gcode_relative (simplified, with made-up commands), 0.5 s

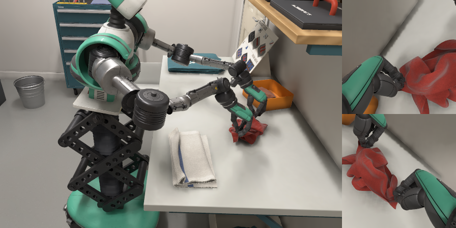R 558 -173 865, -1 1 -100, 100 4 -1, 0, tips 14 42 123, 21 50 125, 2 47 124, -13 46 122, -28 49 109. L 650 -15 848, 3 -1 -100, -91 42 -4, 0, tips 13 -40 123, 22 -49 125, 5 -50 126, -13 -47 121, -28 -49 109. Base. Camera 340 -1173 1520, -5 86 -51, 100 7 2

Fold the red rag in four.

T1 G91 G1 X-7.2 Y13.5 Z33.7 A-0.1 B0.0 C9.8 S0.2
T2 G91 G1 X-41.6 Y45.6 Z46.6 A0.5 B0.8 C0.1 S0.0
